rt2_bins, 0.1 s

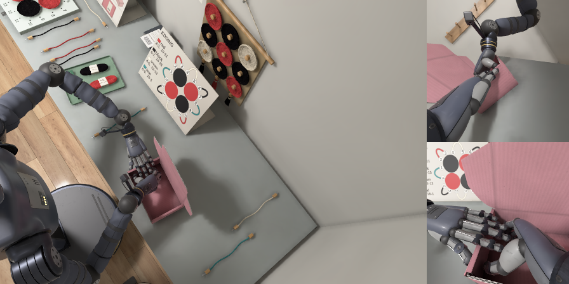R 469 -31 831, 8 60 -79, 99 -13 0, 66, tips 20 4 124, 21 84 126, 4 84 125, -13 85 122, -28 87 109. L 467 35 816, 3 -42 -91, 8 91 -42, 29, tips 56 -103 76, 27 -142 99, 4 -150 105, -18 -145 98, -40 -120 88. Camera 382 -349 2169, 31 21 -93, 85 -49 17

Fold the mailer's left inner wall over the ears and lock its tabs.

0 128 128 128 128 128 128 82 127 129 128 128 128 128 128 128 128 128 128 128 128 128 128 128 127 130 125 129 129 219 135 130 127 128 128 128 128 127 127 128 128 128 128 128 128
